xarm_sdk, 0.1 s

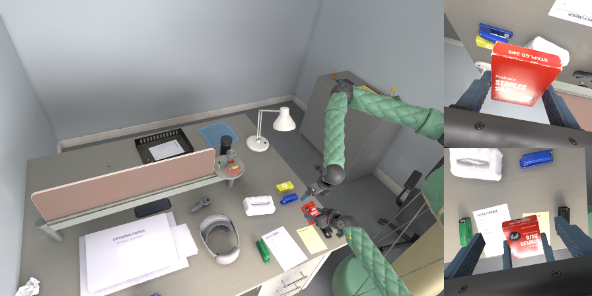R 719 -44 304, 13 -20 -97, -86 -52 -1, 100. L 695 -4 217, 41 -67 -62, 85 52 0, 70. Base. Camera 1187 809 1345, -1 -74 -68, -100 -5 7
right.set_servo_cartesian([718.5, -43.9, 304.4, -179.4, -13.6, -59.1])
right.set_gripper_position(776)
left.set_servo_cartesian([695.0, -4.1, 217.3, -179.8, 51.8, 121.6])
left.set_gripper_position(541)
base.move(0.0, 0.0, 0.0)

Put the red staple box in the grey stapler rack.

right.set_servo_cartesian([718.5, -46.2, 304.6, -179.5, -13.5, -59.0])
left.set_servo_cartesian([695.1, -6.3, 217.9, -179.8, 51.9, 121.5])
left.set_gripper_position(500)
base.move(0.0, 0.0, 0.1)
